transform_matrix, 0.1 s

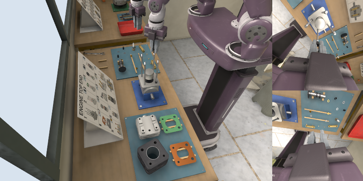R 389 -281 282, 0 0 -100, 34 -94 0, 20. L 358 -32 282, 0 0 -100, 75 -66 0, 11. Base. Camera 587 657 787, -12 -65 -75, -98 21 -2
right matrix: 0.940 0.343 -0.003 0.389 0.343 -0.939 0.004 -0.281 -0.002 -0.005 -1.000 0.282; gripper: 0.020
left matrix: 0.663 0.749 -0.003 0.358 0.749 -0.663 -0.001 -0.032 -0.003 -0.002 -1.000 0.282; gripper: 0.011
base: 0.000 0.000 0.000

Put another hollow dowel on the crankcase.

right matrix: 0.940 0.343 -0.003 0.389 0.343 -0.940 0.004 -0.281 -0.002 -0.005 -1.000 0.282
left matrix: 0.670 0.743 0.004 0.358 0.743 -0.670 0.009 -0.032 0.009 -0.003 -1.000 0.275; gripper: 0.009
